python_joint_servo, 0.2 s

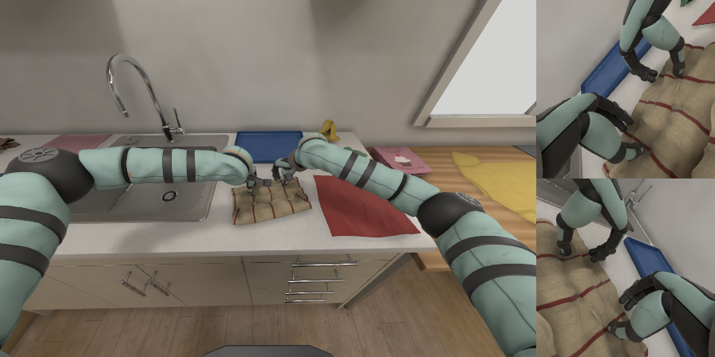R joints 74 39 -56 85 80 -71 45, 604 -43 934, 0 4 -100, 82 57 3, 28, tips 12 19 104, 17 60 105, 3 59 105. L joints 93 44 -85 98 74 -77 104, 572 54 934, 2 -3 -100, -100 7 -3, 28, tips 13 -19 104, 18 -60 106, 3 -59 105. Torso joints 234. Base. Head 0 35. Camera 154 0 1364, 73 0 -68, 0 -100 0
right.servo_j([1.293, 0.673, -0.986, 1.477, 1.392, -1.236, 0.786])
right.gripper.move(0.028)
right.move_thumb(0.012, 0.019, 0.104)
right.move_index(0.017, 0.060, 0.105)
right.move_middle(0.003, 0.059, 0.105)
left.servo_j([1.621, 0.774, -1.492, 1.717, 1.286, -1.342, 1.816])
left.gripper.move(0.028)
left.move_thumb(0.013, -0.019, 0.104)
left.move_index(0.018, -0.060, 0.106)
left.move_middle(0.003, -0.059, 0.105)
torso.move(0.234)
base.move(0.000, 0.000, 0.000)
head.move(0.000, 0.611)

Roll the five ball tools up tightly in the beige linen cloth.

right.servo_j([1.288, 0.673, -0.987, 1.479, 1.386, -1.232, 0.787])
right.gripper.move(0.029)
right.move_thumb(0.013, 0.018, 0.104)
right.move_middle(0.003, 0.060, 0.105)
left.servo_j([1.616, 0.771, -1.493, 1.714, 1.279, -1.339, 1.817])
left.gripper.move(0.029)
left.move_thumb(0.013, -0.019, 0.105)
left.move_index(0.018, -0.059, 0.106)
left.move_middle(0.003, -0.060, 0.105)
